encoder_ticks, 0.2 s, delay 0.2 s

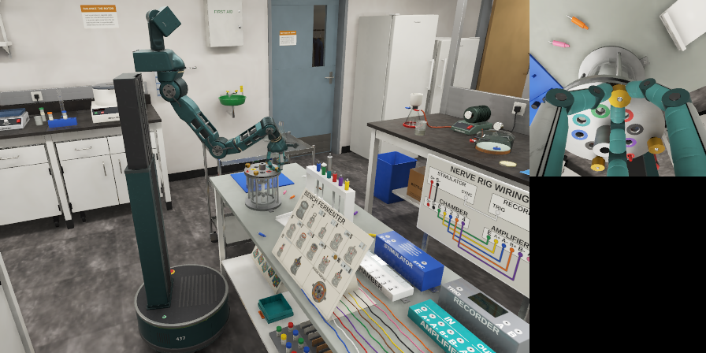R joints 18 31 93 35 -100 132, 547 -90 205, -1 1 -100, -73 -69 0, 17, tips 0 -15 151, 17 10 152, -14 8 152. Torso joints 761. Base. Camera 251 -1790 875, 12 92 -38, 99 -14 -2
2258,2395,3109,2450,907,3553,17,0,-15,151,17,10,152,-14,8,152,761,0,0,2048

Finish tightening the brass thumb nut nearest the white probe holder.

2238,2364,3170,2335,982,3732,29,0,15,130,-22,-13,118,25,-14,117,761,0,0,2048
